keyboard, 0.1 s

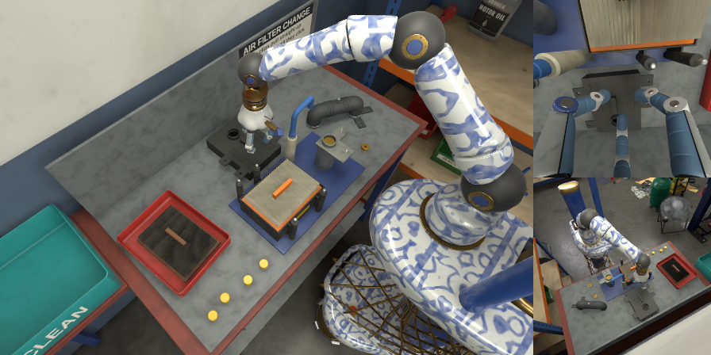R -23 741 593, 0 100 1, -98 0 -21, 40, tips 0 -28 146, 24 14 147, -24 14 147. Base. Camera 1725, 1 85 53, 100 -1 0

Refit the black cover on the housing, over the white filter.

> a5 f3 w9 q4
